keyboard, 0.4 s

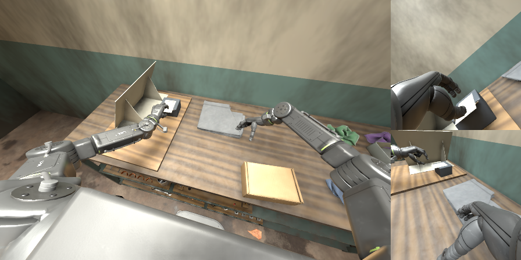R 247 539 388, -40 81 -42, -39 26 88, 81, tips 12 -10 103, 18 89 104, 4 89 105, -11 90 103, -24 88 86. L -170 537 544, 18 73 66, -15 68 -72, 26, tips 13 -20 105, 20 -59 105, 5 -59 105, -8 -33 55, -18 -33 50. Base. Head 15 53. Camera 1488, 0 80 60, 100 0 0

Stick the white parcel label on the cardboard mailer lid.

L> a9 f2 w9 i2 q1 j1
